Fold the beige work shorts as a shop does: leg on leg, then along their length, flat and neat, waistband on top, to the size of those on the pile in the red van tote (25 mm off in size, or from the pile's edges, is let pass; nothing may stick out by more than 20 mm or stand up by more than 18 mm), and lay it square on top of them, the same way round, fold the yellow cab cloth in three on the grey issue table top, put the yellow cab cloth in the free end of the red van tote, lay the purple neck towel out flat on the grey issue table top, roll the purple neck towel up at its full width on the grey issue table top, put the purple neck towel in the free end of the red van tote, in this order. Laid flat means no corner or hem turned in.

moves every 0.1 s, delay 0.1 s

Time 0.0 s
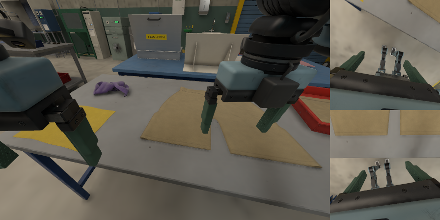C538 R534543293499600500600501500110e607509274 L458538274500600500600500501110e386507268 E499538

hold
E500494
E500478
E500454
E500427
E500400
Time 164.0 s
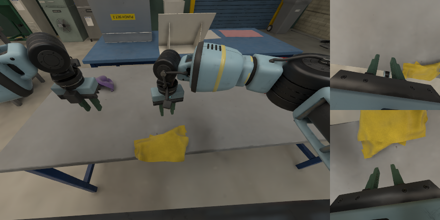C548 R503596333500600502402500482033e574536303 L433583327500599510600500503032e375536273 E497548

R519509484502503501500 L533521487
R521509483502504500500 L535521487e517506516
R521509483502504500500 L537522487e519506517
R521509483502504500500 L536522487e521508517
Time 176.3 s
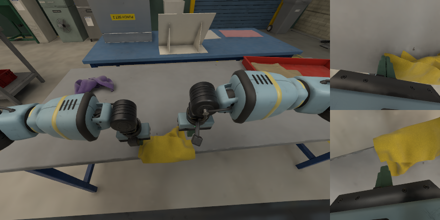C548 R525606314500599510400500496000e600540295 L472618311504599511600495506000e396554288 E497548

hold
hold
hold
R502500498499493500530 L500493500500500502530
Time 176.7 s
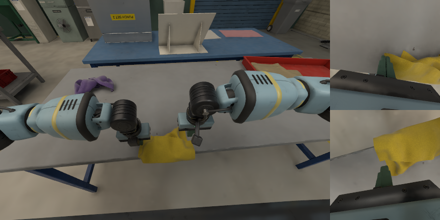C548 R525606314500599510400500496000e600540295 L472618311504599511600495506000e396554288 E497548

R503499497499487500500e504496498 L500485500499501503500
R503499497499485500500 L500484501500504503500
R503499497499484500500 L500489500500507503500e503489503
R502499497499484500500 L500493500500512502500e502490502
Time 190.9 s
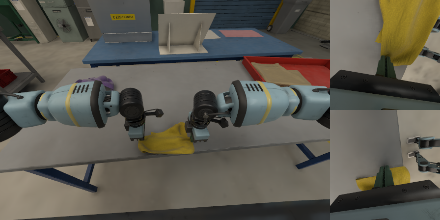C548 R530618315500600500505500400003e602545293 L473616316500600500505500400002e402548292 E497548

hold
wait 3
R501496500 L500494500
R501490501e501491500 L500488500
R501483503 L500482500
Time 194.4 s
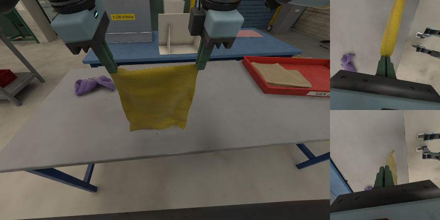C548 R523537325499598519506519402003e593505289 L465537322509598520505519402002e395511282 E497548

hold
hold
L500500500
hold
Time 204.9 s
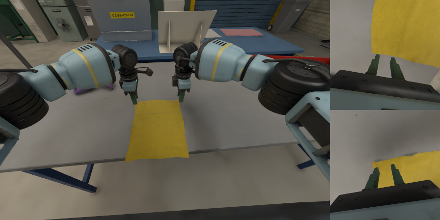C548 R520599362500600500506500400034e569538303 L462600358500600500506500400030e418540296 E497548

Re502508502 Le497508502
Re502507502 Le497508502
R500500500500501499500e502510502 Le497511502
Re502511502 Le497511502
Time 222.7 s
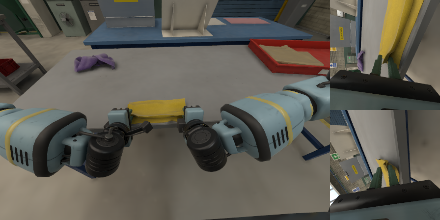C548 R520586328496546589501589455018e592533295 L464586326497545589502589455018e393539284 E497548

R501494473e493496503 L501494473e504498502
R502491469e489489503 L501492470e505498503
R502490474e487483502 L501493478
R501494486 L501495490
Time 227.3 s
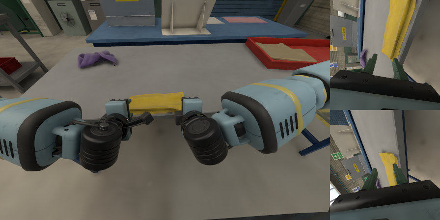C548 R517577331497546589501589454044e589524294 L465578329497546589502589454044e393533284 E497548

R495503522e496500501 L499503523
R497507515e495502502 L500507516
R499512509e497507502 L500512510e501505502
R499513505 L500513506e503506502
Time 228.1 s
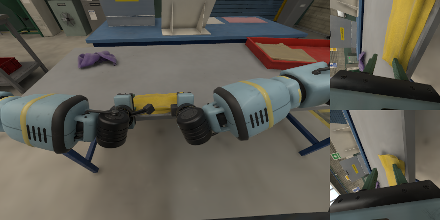C548 R515584342496545589501589455043e587527296 L465584340497545589502589455043e394536285 E497548

R501503493 L500502490
R501503491 L500502488
R501503489 L500502487
R501503490 L501502488
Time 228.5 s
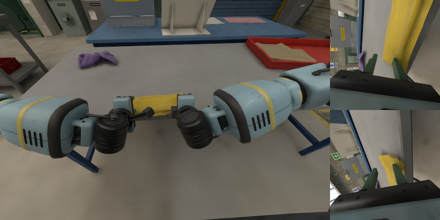C548 R515584339496545589501589455043e587528296 L465584337497545589502589455043e394537285 E497548

R501502491 L500501489
R501496492 L500496491
R501490492 L500490492
R501491490 L501491491
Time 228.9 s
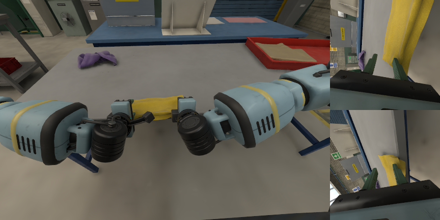C548 R515583336496545589501589455044e587527296 L466583332497545589502589455044e394537284 E497548

R501496486 L501496487e502495501
R501500482 L500500482
R501500480 L501499480
R500500486 L501500487
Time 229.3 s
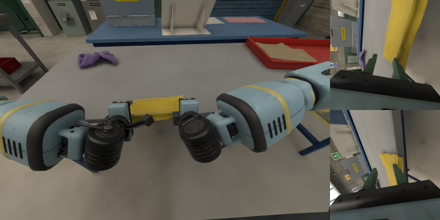C548 R515580330496546589501589454044e587526295 L466580327497545589502589455044e394535284 E497548

R500500495
L500501500
L500500500
R500501500 L500500499
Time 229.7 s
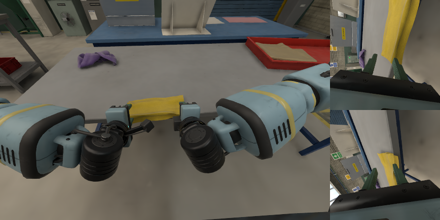C548 R515580326496546589501589454044e587527296 L466580323497545589502589455044e395536285 E497548

R500504498 L500504497
R500509496 L500510495
R500514496e493506502 L500516495
R500517497 L500519497
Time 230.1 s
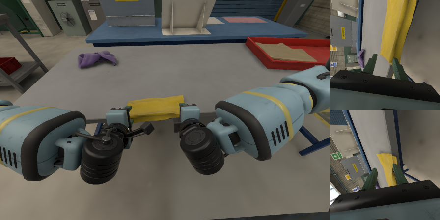C548 R515582325496546589501589454044e586528296 L466582322497545589502589455044e395537285 E497548

R500520498 L500522499
R501522499 L500524499
R500519501 L500520502
R500515504 L500516505e504506502
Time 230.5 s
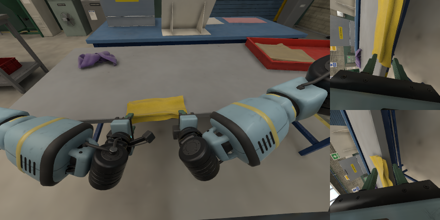C548 R516591325497545589501589455044e584534297 L466592321497545589502589455044e396544286 E497548

R499510508 L500512508
R500507510 L500508511
R500503508
L499504508
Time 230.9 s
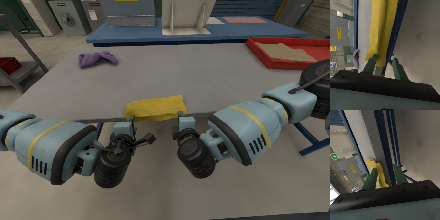C548 R515595328497545589501589455044e584536298 L466596324497545589502589455044e397545286 E497548

hold
hold
hold
hold
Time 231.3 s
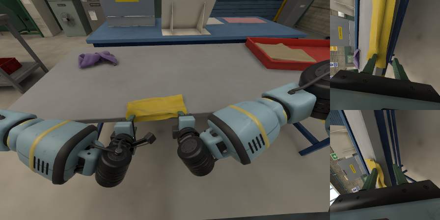C548 R515596328496545589501589455044e584536298 L466596324497544590502590456044e397546287 E497548

hold
R500501494499500500528 L499504493498500500526
R500500489e496497501 L499502486
R500498491500500500500e496496501 L500498488
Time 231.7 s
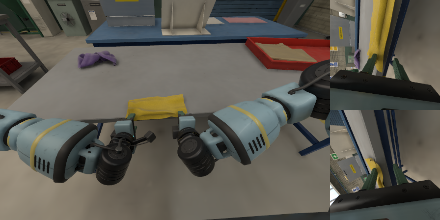C548 R516596327497545589501589455051e584536298 L466596324497544590502590456052e397546286 E497548

R500495495e498498500 L500495494499500500500
R500495498 L501496498
R500494500 L500496500
R500492503 L500494503
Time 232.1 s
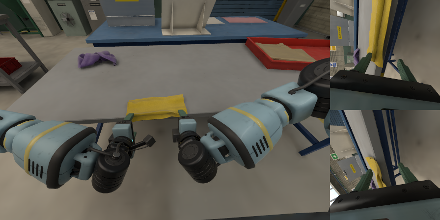C548 R515594325496545589501589455073e583536298 L466595321497545589502589455072e397545286 E497548

R500491506 L500492507
R499495512 L500495513
R499499516 L499499517
R500500511 L499500512
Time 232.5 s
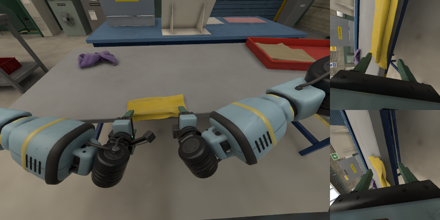C548 R515591327497545589501589455073e584533297 L466593324497545589502589455072e396544286 E497548

R500500504
hold
L500500500
R500500500500500500468 L500500501500500500468
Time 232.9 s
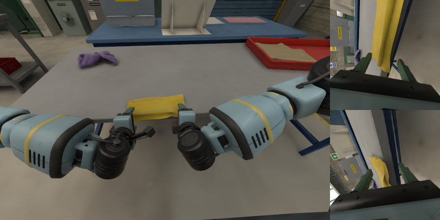C548 R515591330497545589501589455073e585533297 L466593327497545589502589455072e396543285 E497548

hold
R500500501 L500499502
hold
R500499501 L499497501
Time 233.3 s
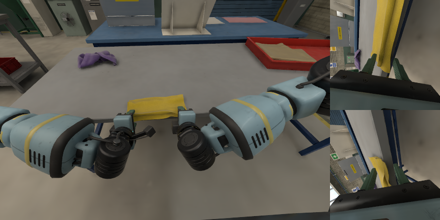C548 R515591330497545589501589455042e585533297 L466593327497545589502589455040e396543285 E497548

R500496501 L499494500
R500493501 L500491500
R500489500 L500487500e500489500
R500487500 L500485501
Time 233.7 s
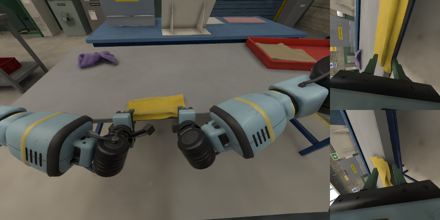C548 R515590331497545589501589455041e585532297 L466590327497545589502589455040e395542285 E497548

R500487500 L500487500
R500491500 L500490500
R500495501 L500495502
R500498503 L500498504
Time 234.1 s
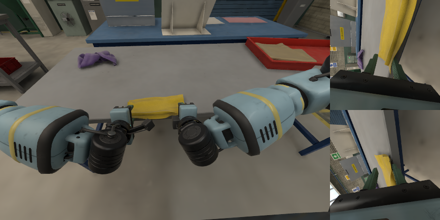C548 R515585331496545589501589455041e586529296 L466585327497545589502589455040e394538285 E497548

R500500506 L500500506
R500500509 L500500508
R499501510 L500500510
R499500510e499496500 L499500510
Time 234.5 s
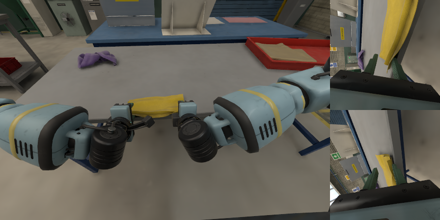C548 R515584333497545589501589455041e587529296 L466584330497545589502589455040e394538285 E497548

R500500507 L499500507e500497500
hold
R500500501
hold
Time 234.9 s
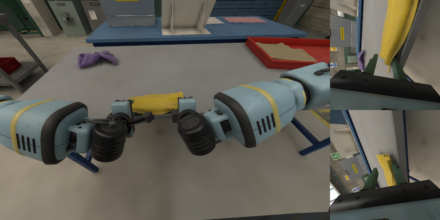C548 R515584336496545589501589455041e587527296 L465584333497545589502589455040e394536285 E497548

hold
hold
R500501500500500500497 L501501499500500500497
L501502499
R500502499500500500497 L500502499500500500497
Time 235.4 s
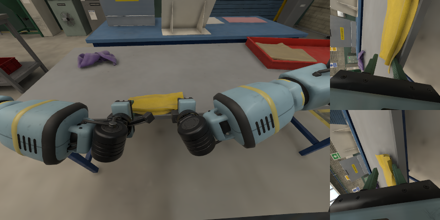C548 R515584336497545589501589455038e587527296 L466584333497545589502589455039e394537285 E497548

R500502499 L500502499500500500497
R500502499500500500497 L500502499
R500502499 L500502500500500500497
R500502499500500500497 L500502500
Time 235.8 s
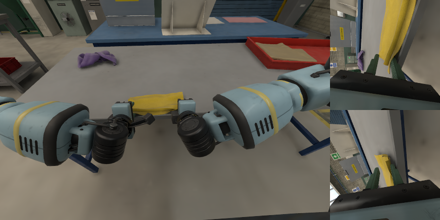C548 R515585335497545589501589455032e586528296 L466585332497545589502589455034e395537285 E497548

R500503499 L500503499500500500497
R500502499500500500497 L500503499
R500503499 L500502499500500500497
R500503499500500500497 L500503499
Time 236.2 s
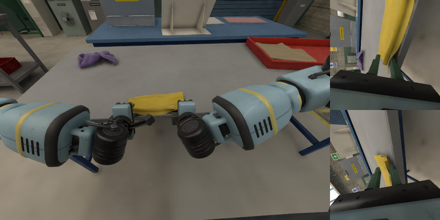C548 R515586335497545589501589455025e586528296 L466586332497545589502589455027e395538285 E497548

L500503499500500500497
R499503499500500500497
R499504499 L500503499500500500497
R500503500499500500497 L500504499
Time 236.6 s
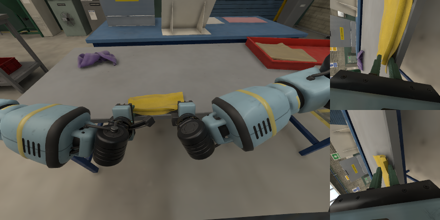C548 R515587335497545589501589455018e586529296 L466587332497545589502589455021e395539285 E497548

R500504499 L500503499499500500497
R500503500500500500497 L500504499
R500504499 L500503500500500500497
R500503500500500499497
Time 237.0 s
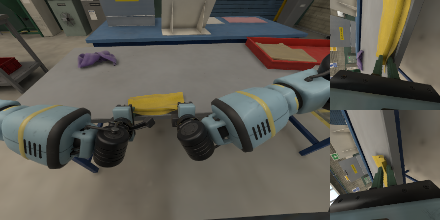C548 R515588334497545589501589455011e586530296 L466587331497545589502589455013e395539285 E497548

L500502500499500500497
R500500501500500500497
L500499501500500500497
hold
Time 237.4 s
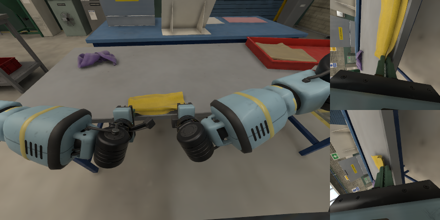C548 R515588334497545589502589455002e585530296 L466588331497546589502589454004e395540285 E497548

hold
hold
R500500500500500500507 L500499501
L500499501500500500507
hold
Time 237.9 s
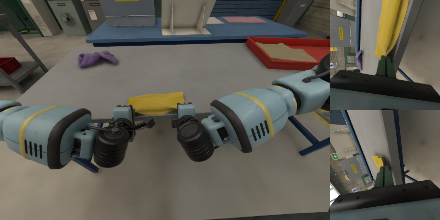C548 R515588334497545589502589455002e585530296 L466588331497545589502589455003e395539285 E497548

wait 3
R500500497 L500500497
R500500494 L500500494
R501500491 L500500491
R501500490 L500500489
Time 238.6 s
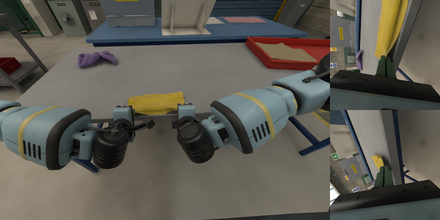C548 R515588333497545589502589455002e585530296 L466588330497545589502589455003e395539285 E497548

R501500489 L501500488
R500500488 L501501488
R500501488 L501502488e503499502
R501503489 L500503489
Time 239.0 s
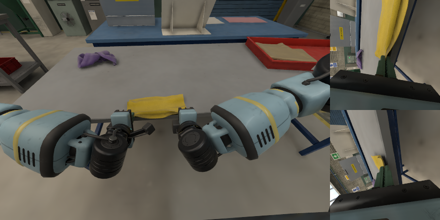C548 R515588328497545589502589455002e585531297 L466588325497545589502589455003e395541285 E497548

R501504491 L501503491
R500503494 L500504494
R500502497 L500502497
hold
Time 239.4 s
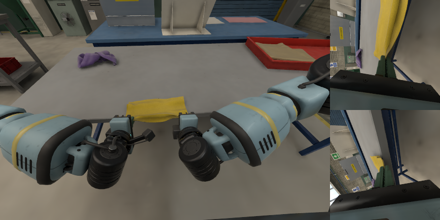C548 R515589324497545589502589455002e584532297 L466589321496545589502589455003e396541286 E497548

hold
L500500500
hold
hold
L500501499
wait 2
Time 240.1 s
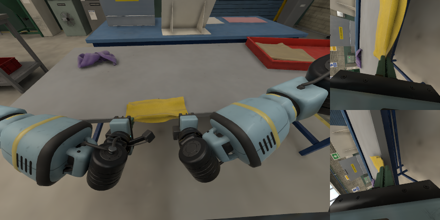C548 R515590324497545589502589455002e584533297 L466589321497545589502589455003e396541286 E497548

hold
R500501500499500500540
R500503500499500500540
R500504501500500500540
R500504501500500500534
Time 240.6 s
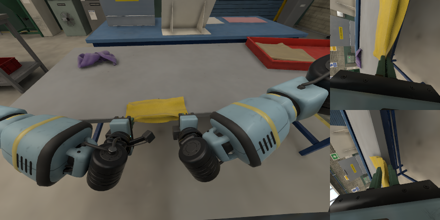C548 R516590324497546589502589454026e584533297 L466589321497545589502589455003e396541286 E497548

R500503503500500500500
R500502504
R500501507
R499500510
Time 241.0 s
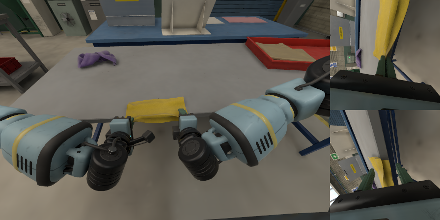C548 R516591325497546589502589454060e584534297 L466589321497545589502589455003e396541286 E497548

R499499514
R499499515
R500499510
hold
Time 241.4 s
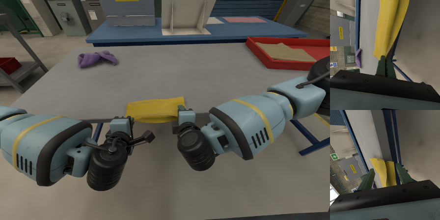C548 R515591331497546589502589454060e585533297 L466589321497545589502589455003e396541286 E497548

hold
hold
R500503499
R500506499
R499505501e497500501
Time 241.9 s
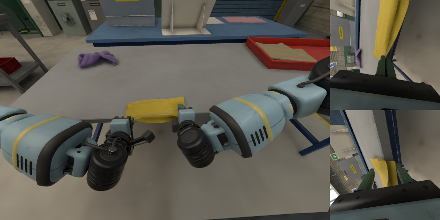C548 R515592331497546589502589454060e585533297 L466589321497545589502589455003e396541286 E497548

R499502503
R500497502
R501494500
R500491498
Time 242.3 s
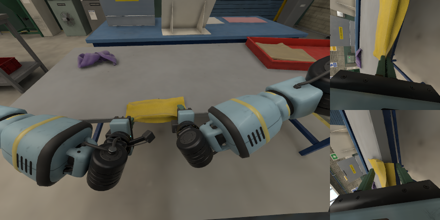C548 R515592332497546589502589454060e585533297 L466589321497545589502589455003e396541286 E497548

R500490497
R500490495
R501492495
R500496496
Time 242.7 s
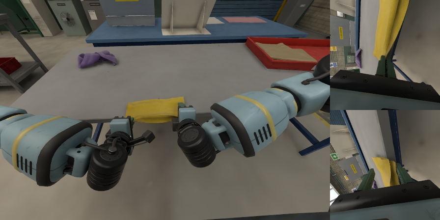C548 R515588331497546589502589454060e585531297 L466589321497545589502589455003e396541286 E497548

hold
hold
hold
R500500500500500500497
hold
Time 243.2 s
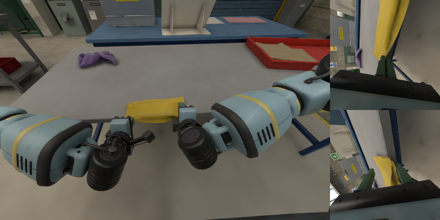C548 R515587330497546589502589454060e585530296 L466589321497545589502589455003e396541286 E497548

R500501500500500500497
hold
R500500500500500500497
hold
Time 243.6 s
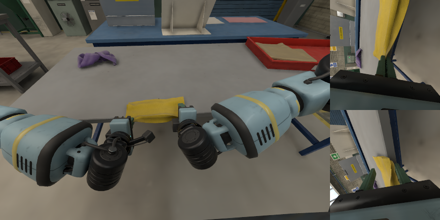C548 R515588330497546589502589454054e585530296 L466589321497545589502589455003e396541286 E497548

R500500500500500500497
hold
R500500500500500500497
hold
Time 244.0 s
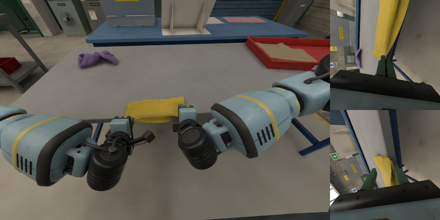C548 R515588330497546589502589454048e585530297 L466589321497545589502589455003e396541286 E497548

R500500500500500500497
hold
R500500500500500500497
hold
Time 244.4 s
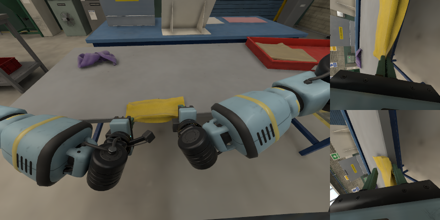C548 R515588330497546589502589454042e585530297 L466589321497545589502589455003e396541286 E497548

R500500500500500500497
hold
R500500500500500500497
hold
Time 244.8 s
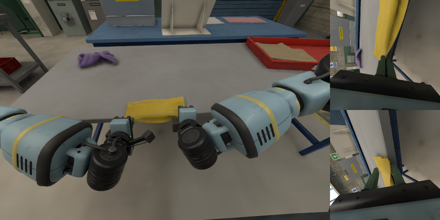C548 R515588330497546589502589454036e585530297 L466589321497545589502589455003e396541286 E497548

R500500500500500500497
hold
R500500500500500500497
hold
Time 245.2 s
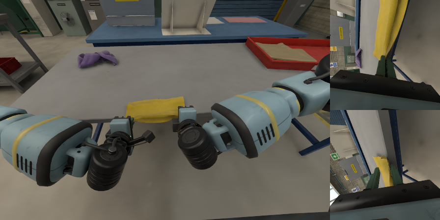C548 R515588330497546589502589454030e585530297 L466589321497545589502589455003e396541286 E497548

R500500500500500500497
hold
R500500500500500500497
hold
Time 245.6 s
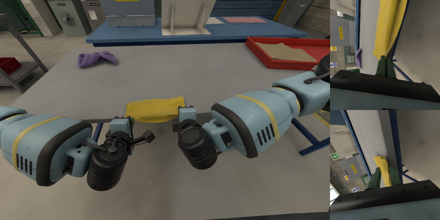C548 R515588330497546589502589454024e585530297 L466589321497545589502589455003e396541286 E497548

R500500500500500500497
hold
R500500500500500500497
hold
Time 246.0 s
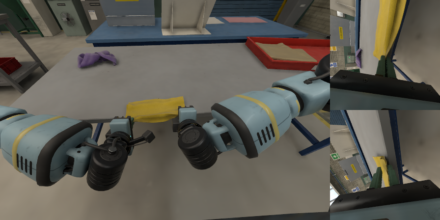C548 R515588330497546589502589454018e585530297 L466589321497545589502589455003e396541286 E497548

R500500500500500500497
hold
R500500500500500500497
hold
